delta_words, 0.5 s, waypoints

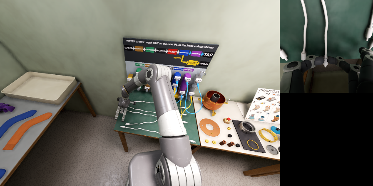R -159 907 593, -20 98 -7, -20 -11 -97, 6, tips 0 -18 156, 30 107 170, 0 12 160, -30 106 170. Base. Head -8 48. Camera 1711, 0 74 67, 100 0 0

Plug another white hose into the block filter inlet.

R up 6 tipaway 0 close 6t500507497i500489506m500486492r500489506 B500500500
